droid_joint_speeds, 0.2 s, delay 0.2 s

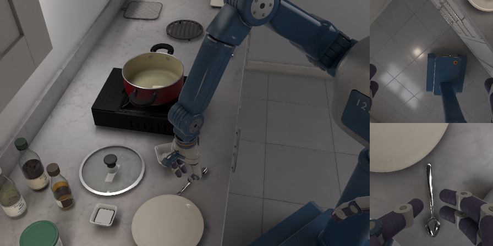R joints 133 12 103 -17 -30 85, 529 -286 60, 0 0 -100, 19 -98 0, 19, tips 0 -18 145, 12 18 146, -12 17 146. L joints 162 0 73 0 -87 90, 547 225 445, 0 0 -100, 0 -100 0, 126, tips 0 75 145, 12 -74 147, -12 -74 147. Torso joints 819. Camera 912 268 935, -40 -59 -70, -83 56 0

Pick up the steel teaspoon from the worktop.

[0.00, -0.02, -0.01, 0.02, -0.01, -0.01, 0.87, 0.000, 0.000, 0.000, 0.000, 0.000, 0.000, 0.000, -0.005, 0.000, 0.00, 0.01, 0.00, 0.00, 0.00, 0.00, 0.00, 0.000, 0.000, 0.000, 0.000, 0.000, 0.000, 0.000, 0.000, 0.000, 0.000]
